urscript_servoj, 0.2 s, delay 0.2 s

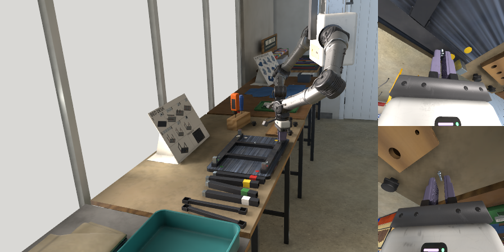R joints 33 30 -88 113 34 -86 34, 274 -77 37, 0 0 -100, 78 -63 0, 16. L joints 31 64 -78 115 47 -64 -111, 316 329 55, 1 0 -100, 19 -98 0, 8. Torso joints 468. Base. Camera 565 2134 754, 13 -94 -32, -99 -11 -8
servoj([0.5715, 0.5268, -1.5277, 1.9793, 0.5912, -1.4952, 0.5854]) # right
rq_move(211) # right
servoj([0.5420, 1.1229, -1.3594, 2.0094, 0.8197, -1.1245, -1.9347]) # left
rq_move(234) # left
set_torso([0.468])
set_base([0.000, 0.000, 0.0000])

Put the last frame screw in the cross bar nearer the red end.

servoj([0.5353, 0.5489, -1.5476, 1.9423, 0.5503, -1.4308, 0.5728]) # right
servoj([0.5360, 1.1135, -1.3626, 1.9897, 0.8132, -1.1127, -1.9388]) # left
rq_move(255) # left
set_base([0.000, 0.000, -0.0001])
